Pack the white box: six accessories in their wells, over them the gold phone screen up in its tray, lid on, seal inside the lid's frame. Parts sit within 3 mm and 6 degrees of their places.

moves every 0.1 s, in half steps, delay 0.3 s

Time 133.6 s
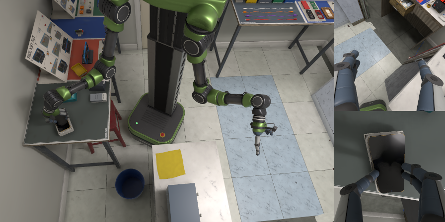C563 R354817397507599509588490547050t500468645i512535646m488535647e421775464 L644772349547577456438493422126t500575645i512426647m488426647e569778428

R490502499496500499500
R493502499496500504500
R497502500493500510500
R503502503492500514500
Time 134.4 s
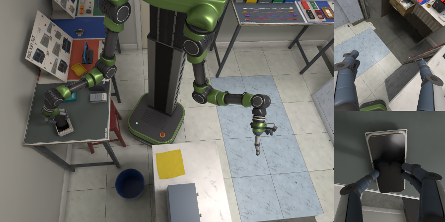C563 R353818396504600502588495548050t500468645i512535646m488535647e424776467 L644772349547577456438493422126t500575645i512426647m488426647e569778428

hold
hold
hold
hold
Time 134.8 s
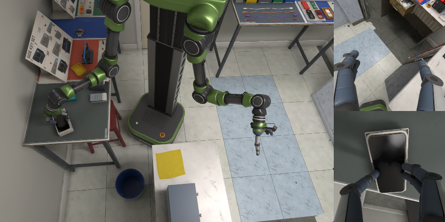C563 R353819396500600500588500548050t500468645i512535646m488535647e425777468 L644772349547577456438493422126t500575645i512426647m488426647e569778428

Rt500520494i500483497m500483497
R499496501t500510497i500490498m500490498
R499490501t500498500i500499500m500499500
R500482503t500494500i500502500m500502500
R500466503t500493500
R500456503
R499450501t500498500i500501500
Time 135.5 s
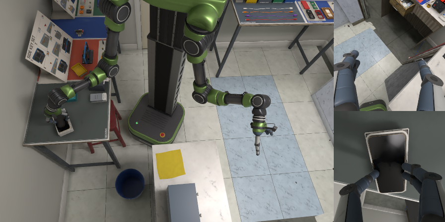C563 R353819396500600500588500548050t500468645i512535647m488535647e425777468 L644772349547577456438493422126t500575645i512426647m488426647e569778428

R500450503
R501464501
hold
hold
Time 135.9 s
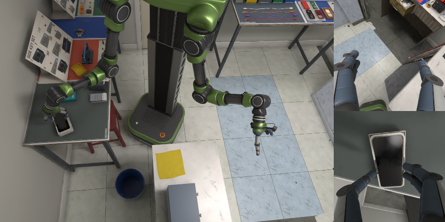C563 R353813396500600500588500548058t500462645i512537647m488537647e425777468 L644772349547577456438493422126t500575645i512426647m488426647e569778428

hold
hold
R499498501
R499490501e499490499 L500490503e500492500
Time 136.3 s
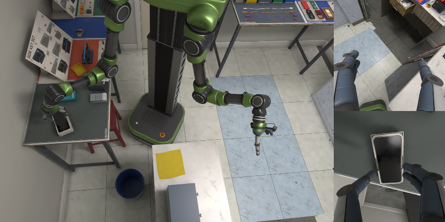C563 R353809396500600500588500548058t500462645i512537647m488537647e424776467 L644772349547577456438493422126t500575645i512426647m488426647e569778428

R500476503e500476500 L500474503e500476500
R500456503e500458500 L500454503e501458499
R500438503e499446499 L500436503e503446497
R500430503e497440497 L500430503e504440496
R500430503e497440497 L500430503e504438496
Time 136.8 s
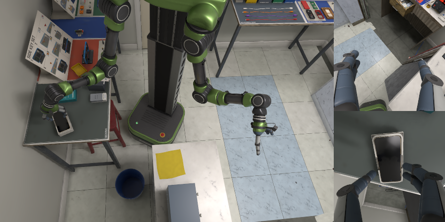C563 R353807396500600500588500548058t500462645i512537647m488537647e424774467 L644769349547577456438493422126t500575645i512426647m488426647e569775428

R500436503e499440499 L500436503e501440499
R499440501e499440499 L499438501e500440500
R499440501e499440499 L499440501e500440500
R499440501e499440499 L500438503e500440500
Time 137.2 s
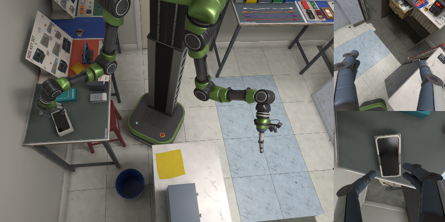C563 R353796396500600500588500548058t500462645i512537647m488537647e424765467 L644759349547577456438493422126t500575645i512426647m488426647e570766427

R500446503e501440501 L500444503e496442501
R500460503e503448503 L500458503e493450504
hold
hold
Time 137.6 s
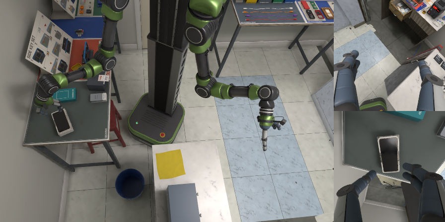C563 R353788396500600500588500548058t500462645i512537647m488537647e424758467 L644751349547577456438493422126t500575645i512426647m488426647e570759427

hold
hold
hold
R498492520489518509500t500492500i500508500m500508500
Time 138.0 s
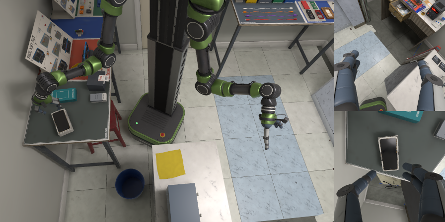C563 R353785396500600500588500548058t500462645i512537647m488537647e424752467 L644747349547577456438493422126t500575645i512426647m488426647e569753428

R498488540478536517500t500484500i500516500m500516500
R498490565464560526500t500477500i500523500m500523500
R499492582454578531500t500477501i500523501m500526500
R498500595448592528500t500478500i500519500m500522499
R495504601447600524500i500514499m500514499
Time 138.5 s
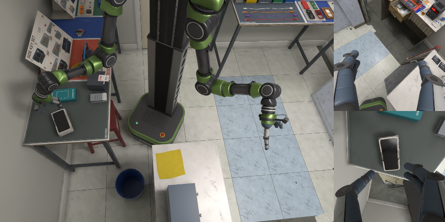C563 R352784399495600494592507538077t500452645i512546647m488546647e429754472 L644747348547577456438493422126t500575645i512426647m488426647e569753428

R491510605449604512500i500508499
R489514606458608501500
R488520608469610484500
R487526606480612469500
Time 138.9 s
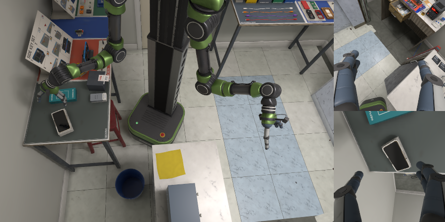C563 R352784410477595478597523496123t500429646i512568647m488570647e438757483 L644747349547577456438493422126t500575645i512426647m488426647e569753428

R485536605492610456500
R485546599503606445500
R486562592514602439500
R488580585519594437500
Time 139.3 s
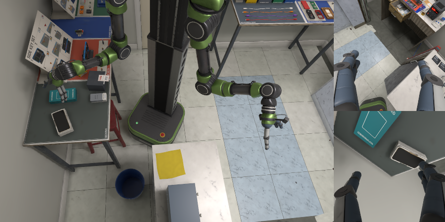C563 R350787428468592477575511435126t500426646i512572646m488573646e441757487 L644747349547577456438493422126t500575645i512426647m488426647e569753427

R490590565519574449500 L499498504
R494590544513548463500
R499570524508526480500
R502548513
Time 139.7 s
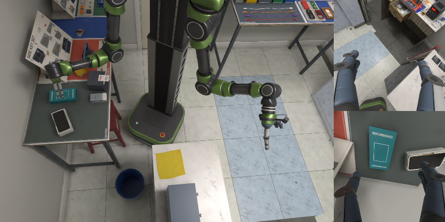C563 R349797442489599494534498406126t500426646i512572646m488573646e428755479 L644747349547577456438493422126t500575645i512426647m488426647e569753427

R501524504
R500512503
hold
hold
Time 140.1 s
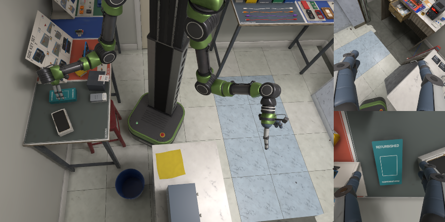C563 R348808446500600499518499402126t500426646i512572646m488573646e424754477 L643747349547577456438493422126t500575645i512426647m488426647e569753428

hold
hold
hold
R492520500t500504500i500495500m500495500
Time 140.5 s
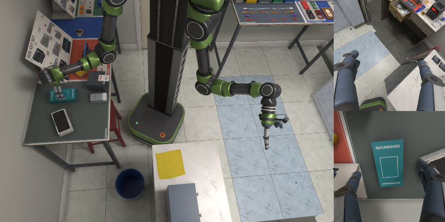C563 R348809446500600500518500402126t500426646i512572646m488573646e424754477 L644747349547577456438493422126t500575645i512426647m488426647e569753428

R484542499t500505500m500494500
R476568496i500495500
R474582498t500504500i500495500m500495500
R479580499t500505500i500495500m500495500
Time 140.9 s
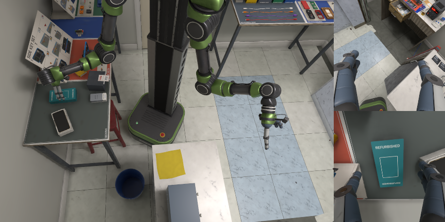C563 R348810446500600500518500402124t500428646i512570647m488570647e423754477 L644747349547577456438493422126t500575645i512426647m488426647e569753428

R489570500i500495500m500495500
R494550500t500504500i500495500m500495500
R499534501t500504500i500495500m500495500
Rt500504500i500495500m500495500
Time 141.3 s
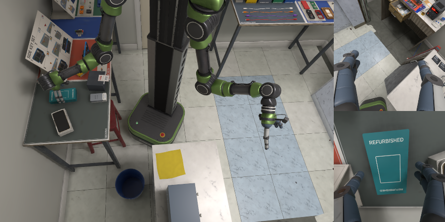C563 R344822446501600500518500402112t500434646i512563647m488563647e419752474 L644747349547577456438493422126t500575645i512426647m488426647e569753428

R500510503t500504500i500495500m500495500
Rt500504500i500495500m500495500
Rt500504500i500495500m500495500
Rt500504500i500495500m500495500
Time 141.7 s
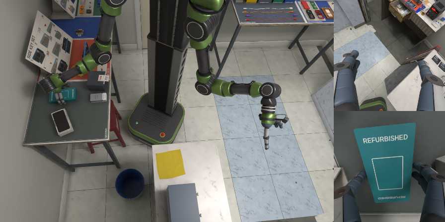C563 R344828446500600500518500402100t500440646i512557647m488557646e418752473 L644747349547577456438493422126t500575645i512426647m488426647e569753428

Rt500504500i500495500m500495500
Rt500504500i500495500m500494500
Rt500504500i500495500m500494500
Rt500499500i500499500m500499500
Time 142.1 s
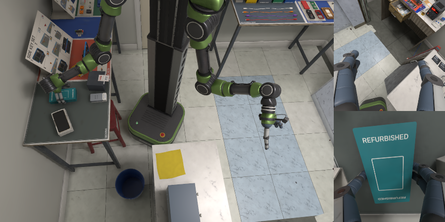C563 R344828446500600500518500402090t500444646i512551647m488551646e418752473 L644747349547577456438493422126t500575645i512426647m488426647e569753428

Rt500503500i500498500m500498500
Rt500507500i500495500m500495500
Rt500509500m500494500
Rt500509500i500493500m500493500
Rt500509500i500492500m500492500
R501494501
R500470500500498500500
R496442493500492500500
R485420469500466500500
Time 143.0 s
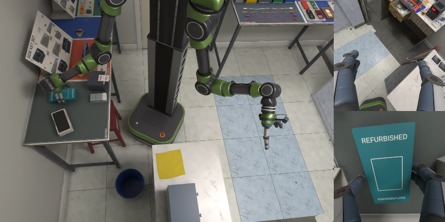C563 R344828446500600500518500402085t500447645i512549646m488549646e418752473 L644747349547577456438493422126t500575645i512426647m488426647e569753428

R472412443500436500500
R460422417500412500500
R453436405501398501500
R450454399501392501500
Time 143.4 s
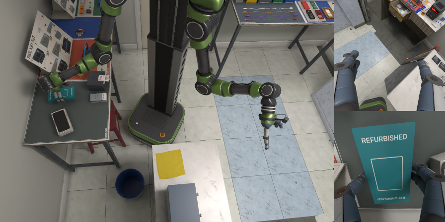C563 R343820443500600500526500403085t500447645i512549646m488549646e419752473 L644747349547577456438493422126t500575645i512426647m488426647e569753428

R450466399500390500500
R450476399499388501500
R448480398499388501500
R448486398499388501500
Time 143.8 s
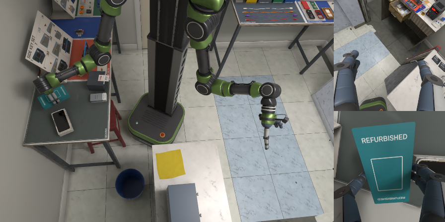C563 R337811431500600500565500424085t500447645i512549646m488549646e417750470 L644747349547577456438493422126t500575645i512426647m488426647e569753428

R448488398499388501500
R450494396496388501500
R451500401496392501500
R457506415496408501500
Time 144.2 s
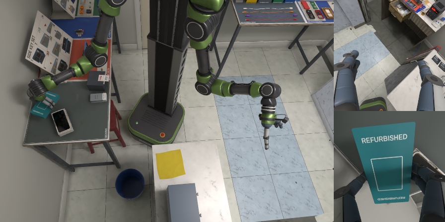C563 R329808416501600501596499473085t500447645i512549646m488549646e413747465 L644747349547577456438493422126t500575645i512426647m488426647e569753428

R465512433497428503500
R478516459496454501500
R488518480
R497514494497490500500
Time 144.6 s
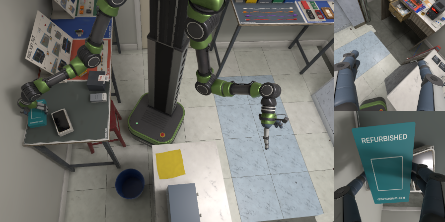C563 R321808399501600501594499534085t500447645i512549646m488549646e403740457 L644747349547577456438493422126t500575645i512426647m488426647e569753428

hold
hold
hold
hold
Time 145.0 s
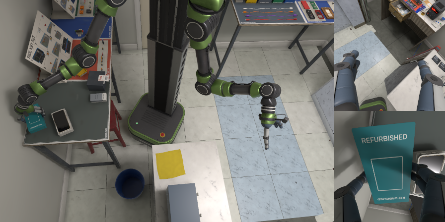C563 R319811395500600500588500548085t500447645i512549646m488549646e401738456 L644747349547577456438493422126t500575645i512426647m488426647e569753428

R523500502501500499500
R550500503506500497500
R581498503508502494500
R600498502510502493500
R610498503513502493500
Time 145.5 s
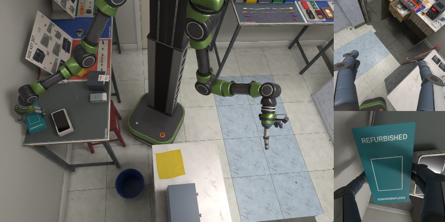C563 R319811395500600500588500548085t500447645i512549646m488549646e401739456 L644747349547577456438493422126t500575645i512426647m488426647e569753428

R616498503513500493500
R612502505514500491500
R605506504511500491500
R581518503
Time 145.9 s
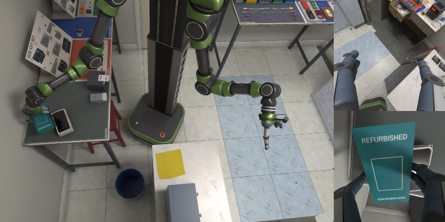C563 R334811395503600506588494547085t500447645i512549646m488549646e412745459 L644747349547577456438493422126t500575645i512426647m488426647e569753428

R554526502506500494500
R528528502
R511524503
R504520501
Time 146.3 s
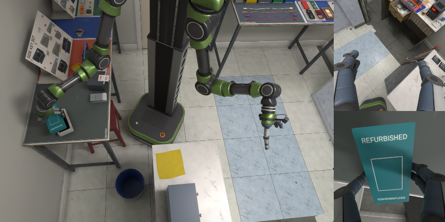C563 R350812395507599511588489546085t500447645i512549646m488549646e419749462 L644747349547577456438493422126t500575645i512426647m488426647e569753428

R500516503
R499512504
R499508507499500499500 L500498503
R496504510496500499500
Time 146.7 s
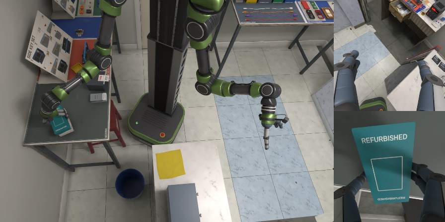C563 R352816395508599512588487546085t500447645i512549646m488549646e419749461 L644747349547577456438493422126t500575645i512426647m488426647e569753428

R496504510
R495504509494500497500
R496504507493500496500
R497504509493502496500
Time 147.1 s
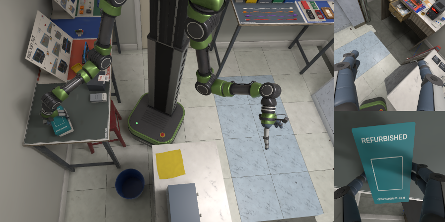C563 R352818396509599512588487546085t500447645i512549646m488549646e419749462 L644747349547577456438493422126t500575645i512426647m488426647e569753428

R497504509493502496500
R499502510493500499500
R503502508494500503500
R506502508494500506500
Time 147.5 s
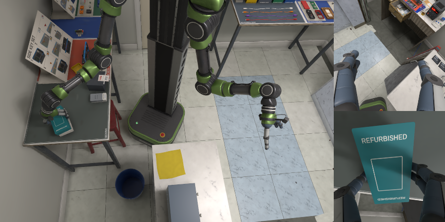C563 R351819396511599508587487547085t500447645i512549646m488549646e419749463 L644747349547577456438493422126t500575645i512426647m488426647e569753428

R509502508495500509500
R507502507495500509500
R507504507495500509500
R506504506495500509500
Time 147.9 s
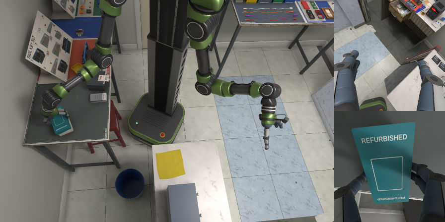C563 R352819397509599505588489547085t500447645i512549646m488549646e421751465 L644747349547577456438493422126t500575645i512426647m488426647e569753428

R504504504495500509500
R504504504495500509500
R504506504495500509500
R504514504
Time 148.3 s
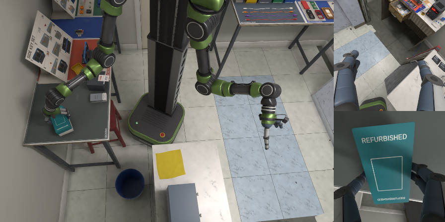C563 R353820398505600502588495547085t500447645i512549646m488549646e424752468 L644747349547577456438493422126t500575645i512426647m488426647e569753428

R503522503499500504500
R501528504
R500526503
R500520503
